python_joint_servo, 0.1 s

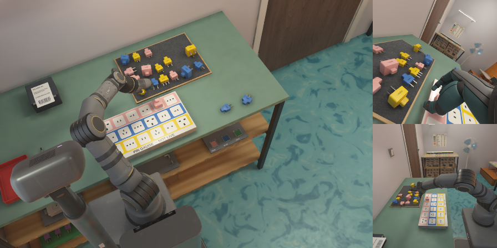R joints -30 43 -53 96 -9 39 99, 527 -198 100, 24 -8 -97, -13 -99 5, 16, tips 12 19 104, 13 60 105, 5 37 62. Torso joints 485. Base. Camera -441 36 1415, 48 -20 -85, -43 -90 -3
arm.servo_j([-0.517, 0.756, -0.929, 1.680, -0.157, 0.677, 1.723])
arm.gripper.move(0.016)
arm.move_thumb(0.012, 0.019, 0.104)
arm.move_index(0.013, 0.060, 0.105)
arm.move_middle(0.005, 0.037, 0.062)
torso.move(0.485)
base.move(0.000, 0.000, 0.000)

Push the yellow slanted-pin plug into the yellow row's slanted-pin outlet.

arm.servo_j([-0.702, 0.845, -1.071, 1.872, -0.105, 0.315, 2.056])
